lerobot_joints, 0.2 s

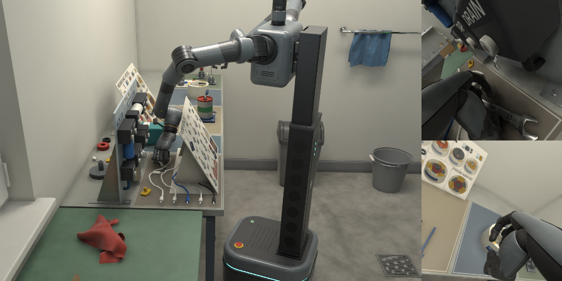R joints 18 116 -54 127 45 -20 66, 479 -420 222, 0 0 -100, 100 0 0, 7, tips 17 30 108, 25 63 109, 6 44 75, -13 40 67. L joints 74 57 -122 85 -114 69 -24, 441 391 3, 2 8 -100, 11 -99 -8, 20, tips 17 -21 108, 26 -72 109, 6 -44 75, -13 -40 66. Torso joints 755. Base. Camera -447 2035 949, 34 -85 -41, -93 -37 1
{"right_j1.pos": 18.0, "right_j2.pos": 116.2, "right_j3.pos": -53.6, "right_j4.pos": 127.2, "right_j5.pos": 45.4, "right_j6.pos": -20.0, "right_j7.pos": 65.9, "right_grip.pos": 7, "right_thumb_x.pos": 16.7, "right_thumb_y.pos": 30.1, "right_thumb_z.pos": 107.6, "right_index_x.pos": 25.4, "right_index_y.pos": 62.9, "right_index_z.pos": 108.8, "right_middle_x.pos": 5.6, "right_middle_y.pos": 43.6, "right_middle_z.pos": 74.7, "right_ring_x.pos": -13.1, "right_ring_y.pos": 40.0, "right_ring_z.pos": 66.5, "left_j1.pos": 74.3, "left_j2.pos": 56.5, "left_j3.pos": -122.4, "left_j4.pos": 84.7, "left_j5.pos": -113.8, "left_j6.pos": 69.3, "left_j7.pos": -23.5, "left_grip.pos": 21, "left_thumb_x.pos": 17.4, "left_thumb_y.pos": -20.9, "left_thumb_z.pos": 107.7, "left_index_x.pos": 26.2, "left_index_y.pos": -71.8, "left_index_z.pos": 109.0, "left_middle_x.pos": 5.6, "left_middle_y.pos": -43.5, "left_middle_z.pos": 74.5, "left_ring_x.pos": -13.1, "left_ring_y.pos": -40.2, "left_ring_z.pos": 66.5, "t1.pos": 755.2, "forward.pos": 0.0, "left.pos": 0.0, "turn_left.pos": 0.0}

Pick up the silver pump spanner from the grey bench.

{"right_j1.pos": 18.0, "right_j2.pos": 116.1, "right_j3.pos": -53.6, "right_j4.pos": 127.2, "right_j5.pos": 45.4, "right_j6.pos": -20.1, "right_j7.pos": 65.8, "right_grip.pos": 7, "right_thumb_x.pos": 16.7, "right_thumb_y.pos": 29.5, "right_thumb_z.pos": 107.6, "right_index_x.pos": 25.0, "right_index_y.pos": 63.2, "right_index_z.pos": 109.3, "right_middle_x.pos": 5.6, "right_middle_y.pos": 43.6, "right_middle_z.pos": 74.7, "right_ring_x.pos": -13.2, "right_ring_y.pos": 40.0, "right_ring_z.pos": 66.4, "left_j1.pos": 73.6, "left_j2.pos": 55.8, "left_j3.pos": -122.3, "left_j4.pos": 83.7, "left_j5.pos": -113.8, "left_j6.pos": 69.0, "left_j7.pos": -23.5, "left_grip.pos": 21, "left_thumb_x.pos": 17.8, "left_thumb_y.pos": -21.4, "left_thumb_z.pos": 107.8, "left_index_x.pos": 25.9, "left_index_y.pos": -72.0, "left_index_z.pos": 109.1, "left_middle_x.pos": 5.6, "left_middle_y.pos": -43.5, "left_middle_z.pos": 74.7, "left_ring_x.pos": -13.1, "left_ring_y.pos": -40.2, "left_ring_z.pos": 66.6, "t1.pos": 755.2, "forward.pos": 0.0, "left.pos": 0.0, "turn_left.pos": 0.0}
